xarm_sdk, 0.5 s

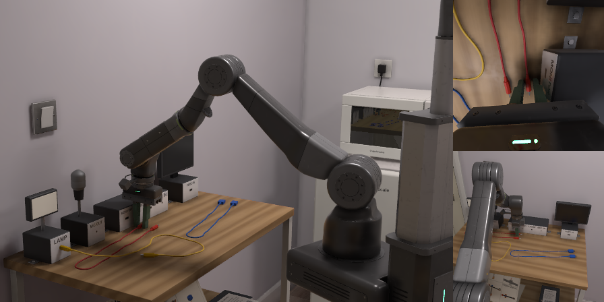R 651 266 14, 6 3 -100, 88 46 7, 19. Base. Camera -969 1213 667, 77 -60 -22, -61 -79 1
arm.set_servo_cartesian([650.7, 265.7, 14.4, 176.2, 0.2, 117.7])
arm.set_gripper_position(145)
base.move(0.0, 0.0, 0.0)

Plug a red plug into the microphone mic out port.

arm.set_servo_cartesian([651.3, 265.2, 14.4, 176.3, 0.2, 117.2])
arm.set_gripper_position(0)
